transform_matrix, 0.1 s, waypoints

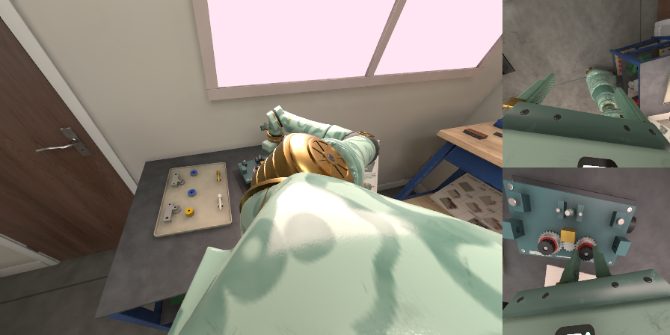R 130 -667 99, 1 -1 -100, -50 -87 0, 25. L 467 334 424, 1 0 -100, 0 -100 0, 110. Base. Head -74 42. Camera 68 -81 593, 20 -71 -67, -96 -27 0
right matrix: 0.865 -0.501 0.006 0.130 -0.501 -0.865 -0.007 -0.667 0.009 0.003 -1.000 0.099; gripper: 0.025
left matrix: 1.000 0.001 0.005 0.467 0.001 -1.000 0.002 0.334 0.005 -0.002 -1.000 0.424; gripper: 0.110
base: 0.000 0.000 0.000
head: -1.300 0.739

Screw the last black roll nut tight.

right matrix: 0.596 -0.803 0.006 0.130 -0.803 -0.596 -0.009 -0.667 0.011 0.001 -1.000 0.100; gripper: 0.000
left matrix: 1.000 0.001 0.000 0.467 0.001 -1.000 0.000 0.335 0.000 0.000 -1.000 0.424
head: -1.292 0.738
